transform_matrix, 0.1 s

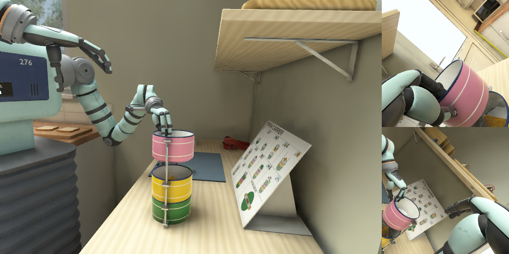R 382 -27 1267, 27 32 -91, 58 70 42, 81, tips 13 -10 103, 20 89 104, 5 90 105. L 425 230 1101, 37 -20 -91, -80 43 -42, 0, tips 12 -33 104, 20 -42 105, 4 -43 106. Base. Camera 768 -348 1259, -39 90 -19, 91 41 4
right matrix: -0.769 0.580 0.271 0.382 0.640 0.697 0.325 -0.027 0.000 0.423 -0.906 1.267; gripper: 0.081; thumb: 0.013 -0.010 0.103; index: 0.020 0.089 0.104; middle: 0.005 0.090 0.105
left matrix: -0.476 -0.799 0.368 0.425 -0.880 0.433 -0.197 0.230 -0.002 -0.417 -0.909 1.101; gripper: 0.000; thumb: 0.012 -0.033 0.104; index: 0.020 -0.042 0.105; middle: 0.004 -0.043 0.106
base: 0.000 0.000 0.000

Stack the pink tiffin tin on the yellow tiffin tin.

right matrix: -0.769 0.579 0.271 0.382 0.640 0.697 0.325 -0.027 -0.001 0.423 -0.906 1.267
left matrix: -0.475 -0.798 0.370 0.424 -0.880 0.433 -0.197 0.230 -0.002 -0.419 -0.908 1.096; thumb: 0.015 -0.047 0.098; index: 0.018 -0.036 0.102; middle: 0.004 -0.034 0.101
